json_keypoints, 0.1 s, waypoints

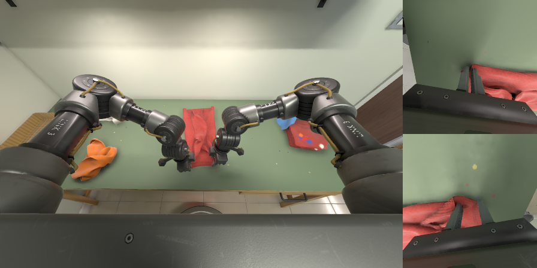R 409 -63 796, 1 18 -98, -100 -7 -3, 34. L 387 60 796, 13 -17 -98, 99 9 11, 7. Base. Head 0 54. Camera 122 0 1423, 58 0 -81, 0 -100 0
{"right": {"points": [407.3, -84.3, 914.4, 436.0, -60.7, 797.1, 381.7, -64.6, 795.6]}, "left": {"points": [371.6, 80.4, 913.9, 399.9, 61.7, 798.0, 373.4, 59.3, 795.0]}, "base": [0.0, 0.0, 0.000], "head": [0.001, 0.951]}

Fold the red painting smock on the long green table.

{"right": {"points": [405.0, -84.3, 911.2, 429.4, -61.0, 793.7, 383.2, -64.3, 792.6]}, "left": {"points": [372.1, 80.1, 910.7, 399.6, 61.7, 794.5, 372.3, 59.4, 791.7]}, "base": [0.0, 0.0, 0.001], "head": [0.019, 0.940]}
